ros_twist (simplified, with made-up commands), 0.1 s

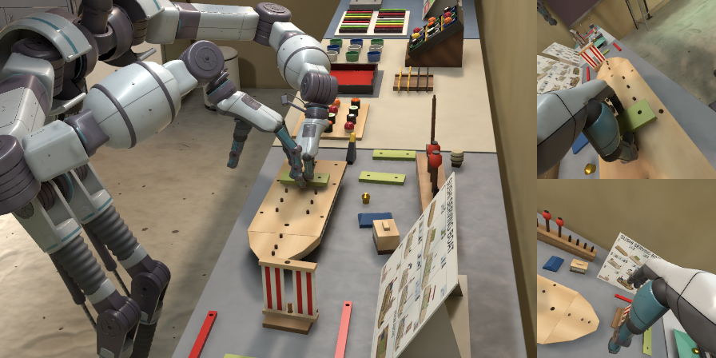R 638 -273 307, 0 0 -100, 100 0 0, 119, tips 21 -14 152, 30 130 154, 6 130 155. L 603 119 70, 0 4 -100, -9 100 4, 27, tips 24 -26 133, 25 -90 135, 9 -55 79. Base. Camera 1179 -1624 1000, -33 83 -45, 94 34 -6

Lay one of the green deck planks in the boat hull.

right_twist: {linear: {x: 0.000, y: 0.000, z: 0.000}, angular: {x: 0.00, y: 0.00, z: 0.00}}
right_gripper: {position: 0.119}
right_thumb: {thumb_x: 0.000, thumb_y: 0.000, thumb_z: 0.000}
right_index: {index_x: 0.000, index_y: 0.000, index_z: 0.000}
right_middle: {middle_x: 0.000, middle_y: 0.000, middle_z: 0.000}
left_twist: {linear: {x: 0.009, y: 0.001, z: -0.029}, angular: {x: 0.00, y: 0.00, z: 0.00}}
left_gripper: {position: 0.011}
left_thumb: {thumb_x: 0.000, thumb_y: 0.000, thumb_z: 0.000}
left_index: {index_x: 0.000, index_y: 0.000, index_z: 0.000}
left_middle: {middle_x: 0.000, middle_y: 0.000, middle_z: 0.000}
cmd_vel: {linear: {x: 0.000, y: 0.000}, angular: {z: 0.00}}
